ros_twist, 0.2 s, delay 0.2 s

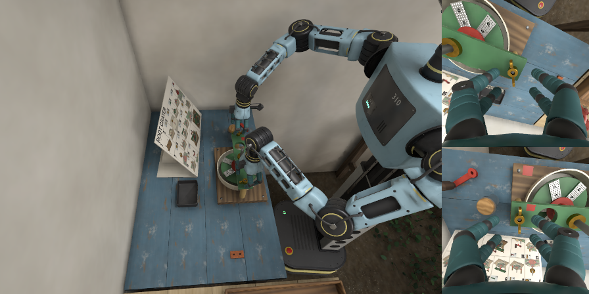R 510 -200 170, 7 1 -100, -21 98 -1, 50, tips 18 -33 131, 19 33 131, -19 33 131, -19 -33 131. L 476 62 171, 7 3 -100, -47 88 -1, 49, tips 18 33 131, 19 -33 131, -19 -33 131, -19 33 131. Base. Camera 568 529 959, 1 -61 -79, -100 -5 2

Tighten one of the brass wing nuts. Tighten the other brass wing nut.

right_twist: {linear: {x: 0.034, y: -0.075, z: 0.013}, angular: {x: 0.15, y: -0.63, z: 0.10}}
right_gripper: {position: 0.050}
right_thumb: {thumb_x: 0.000, thumb_y: 0.000, thumb_z: 0.000}
right_index: {index_x: 0.000, index_y: 0.000, index_z: 0.000}
right_middle: {middle_x: 0.000, middle_y: 0.000, middle_z: 0.000}
right_ring: {ring_x: 0.000, ring_y: 0.000, ring_z: 0.000}
left_twist: {linear: {x: 0.000, y: 0.081, z: 0.018}, angular: {x: 0.14, y: -0.64, z: -0.64}}
left_gripper: {position: 0.049}
left_thumb: {thumb_x: 0.000, thumb_y: 0.000, thumb_z: 0.000}
left_index: {index_x: 0.000, index_y: 0.000, index_z: 0.000}
left_middle: {middle_x: 0.000, middle_y: 0.000, middle_z: 0.000}
left_ring: {ring_x: 0.000, ring_y: 0.000, ring_z: 0.000}
cmd_vel: {linear: {x: 0.000, y: 0.000}, angular: {z: 0.00}}
